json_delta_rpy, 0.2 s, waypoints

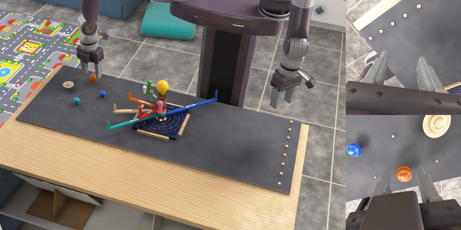R 337 -459 63, 0 1 -100, -10 -100 -1, 51. L 380 289 179, 0 0 -100, 76 -66 0, 54. Base. Camera 1635 268 1156, -72 -21 -67, -32 95 5

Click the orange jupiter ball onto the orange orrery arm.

{"right": {"position": {"x": -4.9, "y": -0.4, "z": -19.1}, "rotation": {"roll": -0.1, "pitch": 0.0, "yaw": -0.1}}, "left": {"position": {"x": 0.3, "y": 0.1, "z": -0.2}, "rotation": {"roll": -0.1, "pitch": 0.0, "yaw": 0.0}}, "base": {"forward": 0.0, "left": -0.1, "turn_left": 0.0}}
